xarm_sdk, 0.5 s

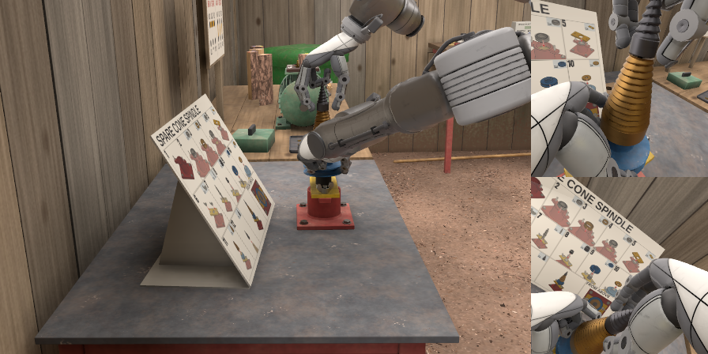R 614 -78 253, -1 -1 -100, 99 -12 0, 33, tips 15 26 134, 25 75 135, 6 76 135, -11 45 66. L 607 -74 123, -21 -69 -69, -93 35 -7, 42, tips 13 -14 133, 27 -96 135, 7 -49 67, -11 -47 60. Base. Camera 666 1177 474, 6 -96 -29, -100 -5 -3
right.set_servo_cartesian([614.3, -78.0, 253.2, -179.8, 0.7, 83.0])
right.set_gripper_position(271)
right.move_thumb(14.6, 26.3, 134.0)
right.move_index(25.3, 74.8, 135.0)
right.move_middle(6.4, 76.5, 135.1)
right.move_ring(-11.0, 45.0, 66.0)
left.set_servo_cartesian([606.9, -74.1, 122.6, -174.6, -45.9, -114.6])
left.set_gripper_position(347)
left.move_thumb(12.6, -13.6, 133.4)
left.move_index(26.7, -95.7, 134.7)
left.move_middle(7.0, -48.6, 67.3)
left.move_ring(-10.8, -46.9, 60.2)
base.move(0.0, 0.0, 0.0)

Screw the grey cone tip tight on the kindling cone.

right.set_servo_cartesian([614.6, -80.9, 252.7, -179.6, -0.1, 142.4])
right.set_gripper_position(246)
right.move_thumb(14.7, 27.0, 134.1)
right.move_index(25.4, 74.1, 135.2)
right.move_middle(6.4, 74.3, 135.2)
right.move_ring(-10.8, 43.7, 70.8)
left.set_servo_cartesian([607.2, -74.9, 123.0, -175.0, -45.8, -114.4])
left.set_gripper_position(226)
left.move_thumb(4.6, -62.2, 117.4)
left.move_index(21.7, -37.4, 116.9)
left.move_middle(7.0, -48.6, 67.2)
left.move_ring(-10.9, -47.0, 60.2)
